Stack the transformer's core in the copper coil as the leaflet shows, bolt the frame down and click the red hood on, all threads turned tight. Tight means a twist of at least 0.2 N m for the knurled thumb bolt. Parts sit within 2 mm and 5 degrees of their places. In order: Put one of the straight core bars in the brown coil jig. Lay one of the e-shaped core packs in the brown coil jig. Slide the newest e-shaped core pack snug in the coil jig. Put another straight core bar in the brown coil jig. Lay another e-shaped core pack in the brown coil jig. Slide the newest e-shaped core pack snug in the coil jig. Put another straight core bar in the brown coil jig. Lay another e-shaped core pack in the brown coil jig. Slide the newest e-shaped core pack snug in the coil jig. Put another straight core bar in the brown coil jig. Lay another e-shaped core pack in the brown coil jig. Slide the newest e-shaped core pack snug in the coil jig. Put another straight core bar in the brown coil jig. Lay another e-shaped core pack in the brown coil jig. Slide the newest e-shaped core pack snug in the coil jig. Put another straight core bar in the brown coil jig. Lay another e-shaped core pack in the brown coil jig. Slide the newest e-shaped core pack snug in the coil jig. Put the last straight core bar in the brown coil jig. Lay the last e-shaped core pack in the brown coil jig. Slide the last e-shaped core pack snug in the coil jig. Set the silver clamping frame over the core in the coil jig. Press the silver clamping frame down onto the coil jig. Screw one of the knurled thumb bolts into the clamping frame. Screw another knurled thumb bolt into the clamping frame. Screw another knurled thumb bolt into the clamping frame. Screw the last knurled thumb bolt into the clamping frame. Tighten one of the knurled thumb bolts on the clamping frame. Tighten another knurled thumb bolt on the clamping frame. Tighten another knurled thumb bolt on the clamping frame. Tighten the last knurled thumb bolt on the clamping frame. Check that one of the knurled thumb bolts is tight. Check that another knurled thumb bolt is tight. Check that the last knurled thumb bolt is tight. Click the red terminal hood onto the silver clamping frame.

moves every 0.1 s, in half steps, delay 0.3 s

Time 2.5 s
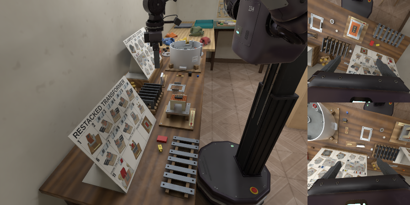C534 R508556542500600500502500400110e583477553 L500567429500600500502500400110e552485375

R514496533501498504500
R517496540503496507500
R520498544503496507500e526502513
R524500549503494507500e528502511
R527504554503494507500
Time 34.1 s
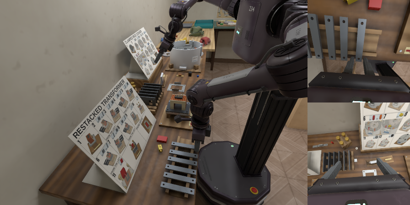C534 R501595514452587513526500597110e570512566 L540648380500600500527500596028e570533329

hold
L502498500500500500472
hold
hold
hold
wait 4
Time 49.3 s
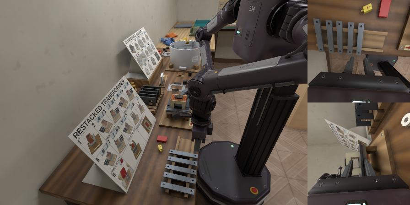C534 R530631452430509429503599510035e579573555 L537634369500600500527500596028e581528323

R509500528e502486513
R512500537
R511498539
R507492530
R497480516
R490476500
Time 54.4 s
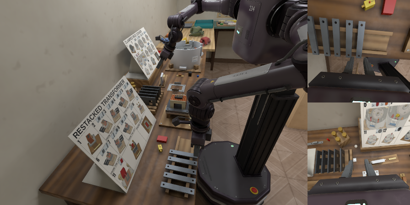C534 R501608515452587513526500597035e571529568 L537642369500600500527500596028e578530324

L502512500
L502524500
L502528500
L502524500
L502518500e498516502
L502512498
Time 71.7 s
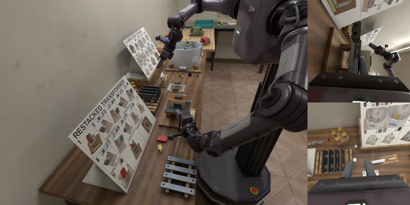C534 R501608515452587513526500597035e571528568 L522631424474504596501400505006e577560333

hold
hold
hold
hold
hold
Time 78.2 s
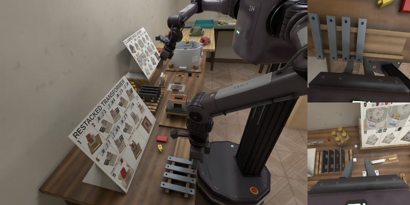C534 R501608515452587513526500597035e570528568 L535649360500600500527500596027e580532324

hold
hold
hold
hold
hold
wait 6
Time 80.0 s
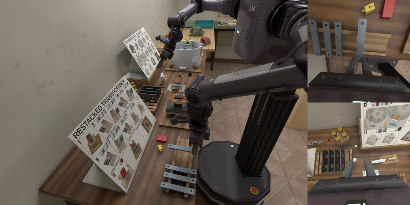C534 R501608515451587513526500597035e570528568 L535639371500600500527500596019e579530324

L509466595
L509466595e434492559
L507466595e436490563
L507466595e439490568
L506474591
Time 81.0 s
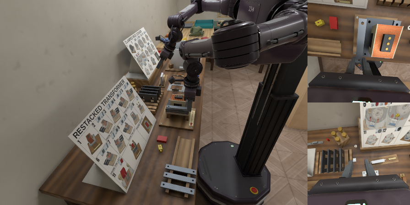C534 R501608515452587513526500597035e571528568 L537626421500600500526500597019e547529352

hold
hold
hold
hold
hold
L503500496
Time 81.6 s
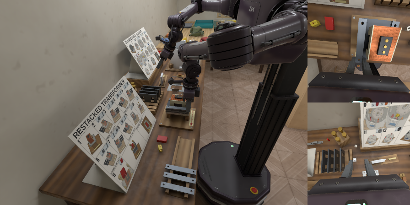C534 R501608515452587513526500597035e571528568 L536628423500600500526500597019e546531355

hold
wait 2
L501502508
L499506516
L500506512
L501504506
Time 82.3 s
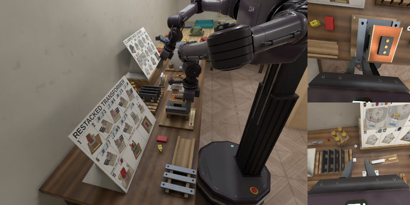C534 R501608515452587513526500597035e571528568 L536628422500600500526500597019e546531355

L502504500
L502504498
hold
hold
L502500498500500500510
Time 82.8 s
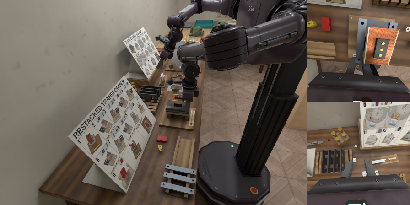C534 R501608515452587513526500597035e571528568 L536630425500600500526500597019e544532358

L502500498500500500509
hold
hold
hold
hold
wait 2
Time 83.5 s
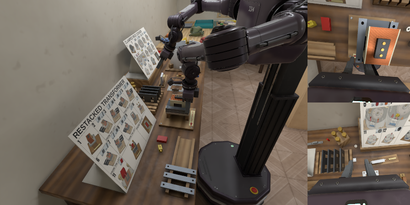C534 R501608515452587513526500597035e571528568 L536630425500600500526500597028e545532358

R481516460500500500489 L515476495
R459534421 L529454487e505462485
R450540405 L524458458e516452468
R453542412 L515476430e535462441
R471554438 L504496411500500500500e550486426
R489562470 L495510406e559502423
R498538491 L489514404
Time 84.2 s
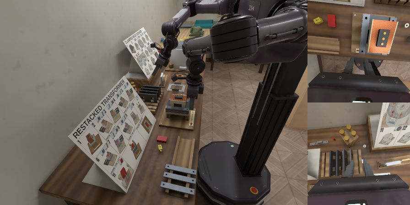C534 R492616499452587513526500597024e557531557 L540623419500600500526500597028e547526354

L487518404
R504500503 L487518404
L487518402
L486518400
L487518402
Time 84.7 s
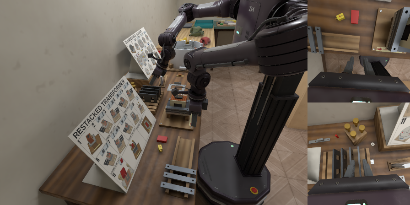C534 R489626493452587513526500597024e550537548 L538626393500600500526500597028e563525334

L487516404500502500500
L489516404
L487516404
L488516410
L494508446
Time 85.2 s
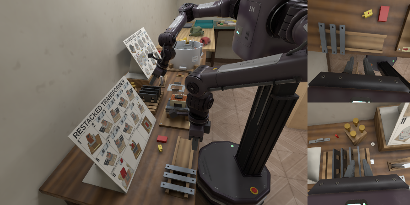C534 R489626493452587513526500597024e550537548 L534631366500600501527499596028e582527323

L499500484
hold
L501498504
L502498502
hold
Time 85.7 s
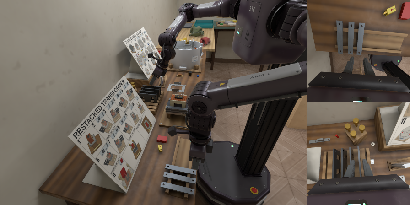C534 R489626493452587513526500597024e550537548 L532634350500600501527499596028e589528320

L502498502
R502496502
hold
hold
hold
R502518502
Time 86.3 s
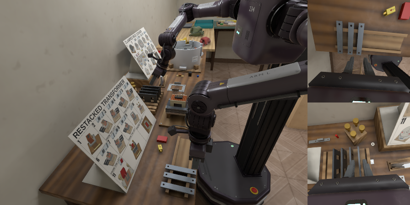C534 R489626493452587513526500597024e550537549 L532634350500600500527500596028e589528320

R502534502
R504540503
R504536503
R502526502
R502514502
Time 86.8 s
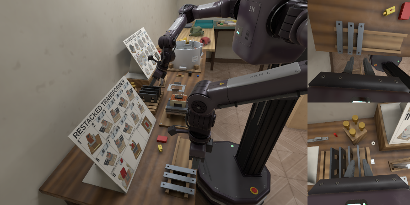C534 R489630493452587513526500597024e550538548 L532634350500600500527500596028e589528320

R502504500
hold
hold
R502498500500498500476
hold
R502500502500500500500
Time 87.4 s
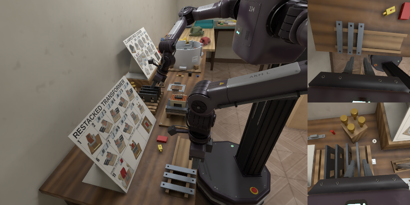C534 R489636493452587513526500597024e550541547 L532634350500600500527500596028e589528320

hold
hold
hold
hold
hold
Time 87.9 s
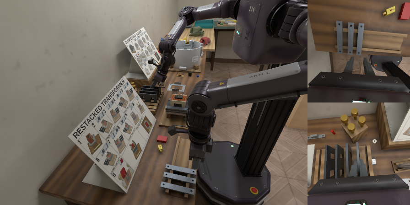C534 R489636493452587513525500597006e550541547 L532634350500600500527500596028e589528320

R504454503e498474502
R506416503498500502500e505462515
R518422513487500504500e534470547
R540454524477500506500e566486575
R551478532468500510500e594492586
R553496532466500510500
R552502526466500510500 L502496502
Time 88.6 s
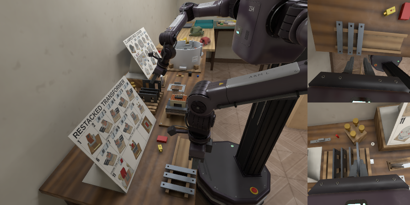C534 R490624494451587509525504597006e553535553 L532635350500600501527499596028e589528320

R550498517464500510500
R547496509464500510500
R544492502465500512500
R542492493465500512500
R541490489466500510500
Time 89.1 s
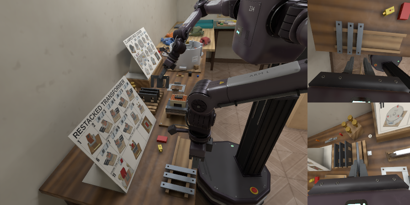C534 R504622501445581482524536590006e581534573 L532634351500600500527500596028e589528320

R542490483466500510500
R538490479466500510500
R539490475466500510500
R538490472466500510500
R535494466466500510500
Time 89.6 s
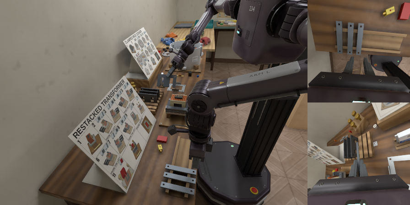C534 R515620499438566458519565573006e599533578 L532634351500600500527500596028e589528320

R534496459464500510500
R531500451464500510500
R529504442466502510500
R526506434466500510500
R525510429466500510500
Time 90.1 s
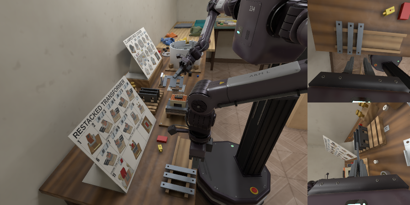C534 R525619490433543439513587548006e600536578 L532634351500600500527500596028e589528320

R521514429466500510500
R519518432468500508500
R510526445476500508500
R501532460483502505500
R498522479491500502500
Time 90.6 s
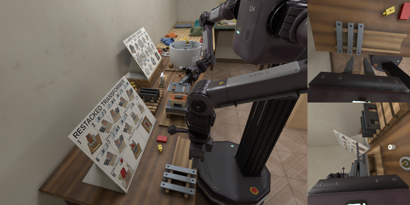C534 R532622472430515430505598517006e587555570 L532634351500600500527500596028e589528320

R499506496498500502500
R502498502
hold
hold
R500500498498500502500
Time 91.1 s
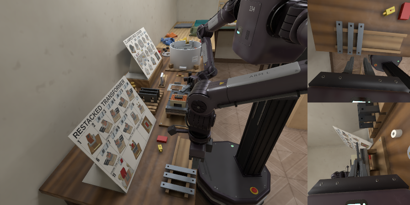C534 R532628463430503429501600504006e583569560 L532634350500600500527500596028e589528320

R499504494
R499504492
R499502494
R499498492
R500498490498500502500
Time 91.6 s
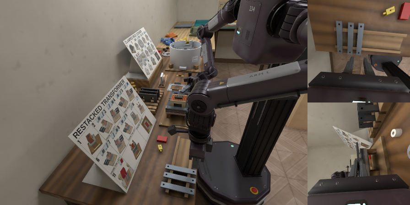C534 R532629462430503429501600503006e583570559 L532634350500600500527500596028e589528320

R500496490
R498496489
R498498489
R498498491
R499498492
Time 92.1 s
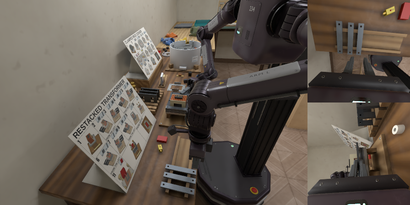C534 R532629459430502429501600502006e582572558 L532634350500600500527500596028e589528320

R499498492
R500498490
R500498490
R500496490
R499496492
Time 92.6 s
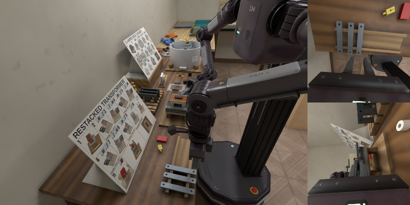C534 R531629456430502429501600502006e581573556 L532634350500600500527500596028e589528320

R499496492
R498498489
R499498492
hold
hold
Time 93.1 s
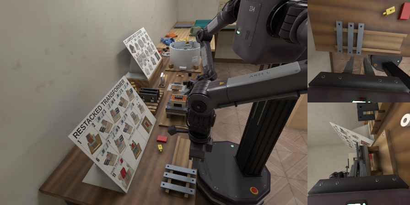C534 R530629453430502429501600502006e581575555 L532634350500600500527500596028e589528320

R502498500500500500516
hold
hold
R502498502
hold
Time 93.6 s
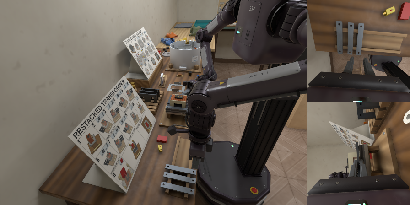C534 R530629452430503429501600503006e580575554 L532634350500600500527500596028e589528320

R505500515
R511500530
R513500539e505482517
R511498539
R505492529
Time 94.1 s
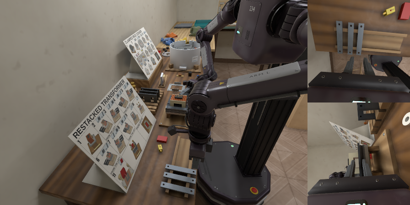C534 R530629454430502429501600503022e581575554 L532634350500600500527500596028e589528320

R497482516
R491478502
R489482492
R491490480
R493496472
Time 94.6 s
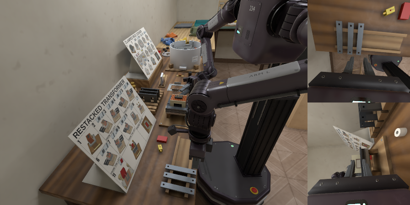C534 R531627461430502429501600503022e582570559 L532634351500600500527500596028e589528320

R493498470
R493498472
R494498477
R497498481
R500498490
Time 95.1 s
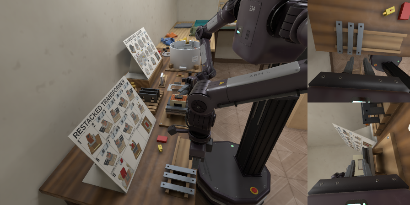C534 R528625455430502429501600503022e580571557 L532634350500600500527500596028e589528320

hold
hold
hold
R510482536502500498500 L502528500
R516466570507500497500e518438558 L502552500
R507476572519500495500e515426560 L504538503
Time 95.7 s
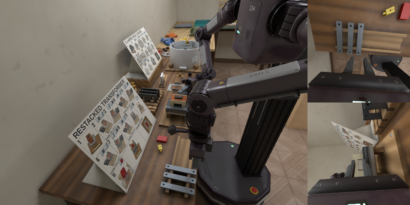C534 R527625452429503429501600503022e579573555 L532634351500600500527500596028e589528320

R496492554530498493500
R492498543532498492500
R491500539534500490500
R491502539534500490500
R491502539534500490500
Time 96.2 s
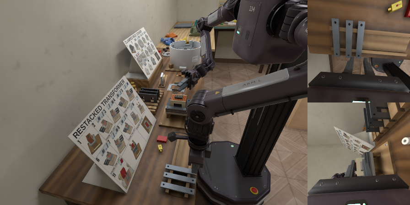C534 R528621465430515430504598517022e583559567 L532642351500600500527500596028e585530321

R491502539534500490500
R491500539534500492500
R490500541534500492500
R490500541534500490500
R490500541534500490500
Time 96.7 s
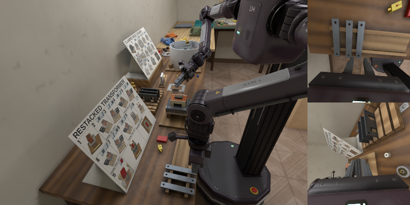C534 R525621476433543440513587548022e589545574 L532642351500600500527500596028e586530321

R490500541534500490500
R490500541534500490500
R490500541534498490500
R490498543534500490500
R492498543534500490500
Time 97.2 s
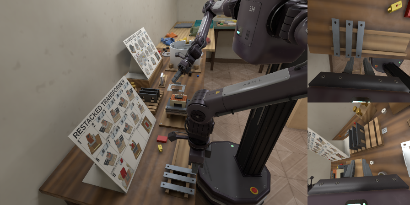C534 R522622487437565458519566573022e593537577 L532642351500600500527500596028e586530321

R492498541534500490500e461492489
R492498543536500490500
R492498543536500490500
R492498543534500490500
R490496543534500490500
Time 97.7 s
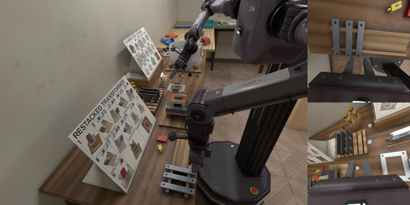C534 R519621498444581482523537590022e589535576 L532642351500600500527500596028e586530321

R492496541532500490500
R497498526521502494500
R501500508
hold
hold
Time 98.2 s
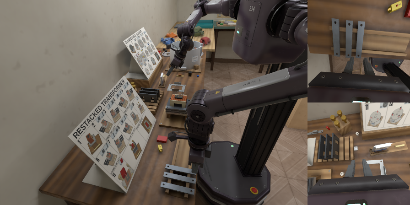C534 R515620510451586509524504597022e576534571 L532642351500600500527500596028e586530321

hold
hold
hold
hold
hold
L502512500
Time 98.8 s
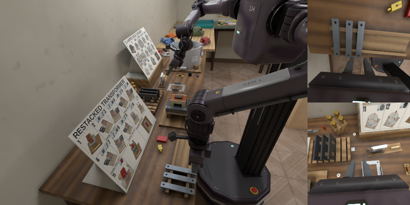C534 R515620511451587513525500597022e573534570 L532642351500600500527500596028e586530321

R502500500 L502524498
L502528498
R502500500 L502524500
L502518500
L502510500
L502504502
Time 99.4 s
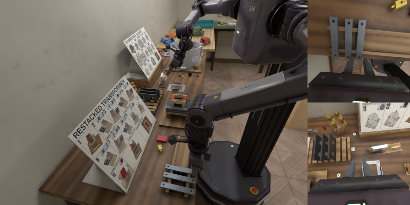C534 R515621511452587513525500597022e573534569 L532646350500600500527500596028e584531322

hold
L502498500
hold
L502498500498500500472
hold
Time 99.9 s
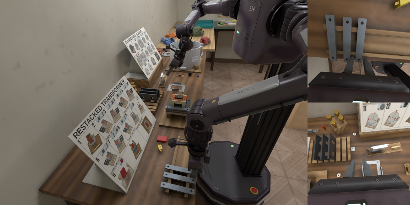C534 R515621511452587513525500597022e573534569 L532649350500600500527500596028e582532322

hold
hold
hold
hold
hold
hold
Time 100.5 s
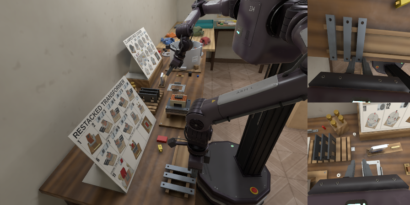C534 R515621511452587513525500597022e573534569 L532649350500600499527500596019e582532323

L503456515
L506416534
L510408555
L515422574500500500500
L514442590
L516458601
L516464603
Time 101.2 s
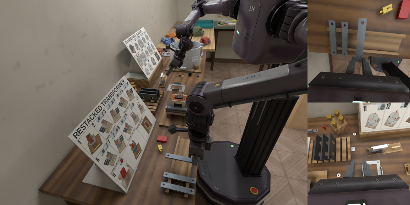C534 R515621511451587513525500597022e573534569 L533636357500600500527500596019e586529321

L518466603
L517466605e429488546
L517466605e422482557
L518466603e423470565
L518466603e425466576
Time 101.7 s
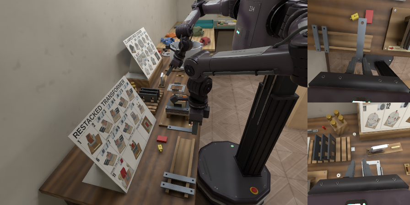C534 R515621511452587513525500597022e573534569 L536623384500600499527501596019e573527327

L518466603502498500500e432460583
L518466603e438460592
L518466601e447458598
L518470601500500500500e455464602
L516484601e461486601
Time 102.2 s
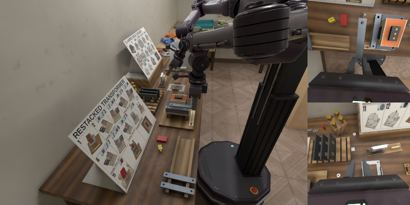C534 R515621511451587513525500597022e573534569 L540614413500600500526500597019e553519346

L517506597e469496604
L514542578e475518591
L508572554e480544565
L496576522e488548534
L485562495
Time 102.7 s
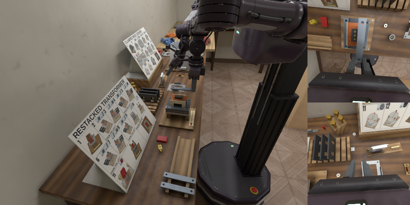C534 R515621511452587512525500597022e573534569 L545610441501600499526501597019e540511374

L488536488
hold
hold
hold
L496502491
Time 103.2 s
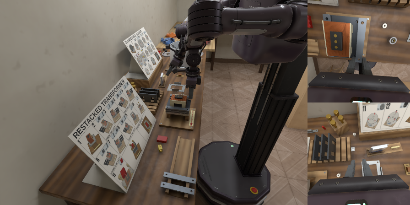C534 R515621511452587512525500597022e573534569 L543627447501600499526500597019e537521384

L491506484
L492506486
L498504491
L501504496
L502504498
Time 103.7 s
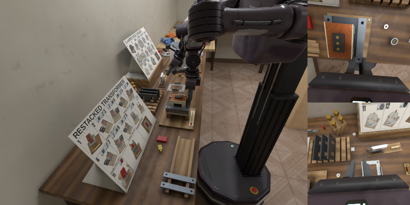C534 R515621511452587512525500597022e573534569 L542627446500600500526500597019e537521382

hold
hold
hold
hold
L500500498500500500510
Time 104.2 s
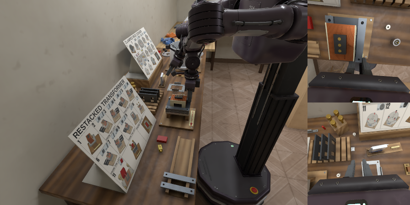C534 R515621511452587512525500597022e573534569 L541629445500600500526500597019e537522382

L500500498500500500509
L502500498
hold
hold
hold
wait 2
